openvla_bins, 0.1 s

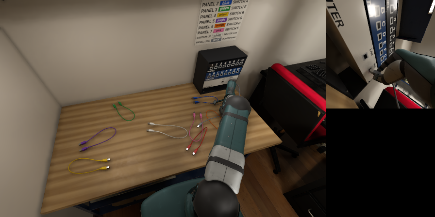R 473 -176 1043, 51 -40 76, -1 -89 -46, 1, tips 16 35 124, 16 57 126, 7 45 63. Base. Head -15 49. Camera 1562, 0 -66 -75

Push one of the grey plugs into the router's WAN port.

128 128 126 129 129 128 0 128 126 128 127 130 129 128 128 128 128 128 128 128 128
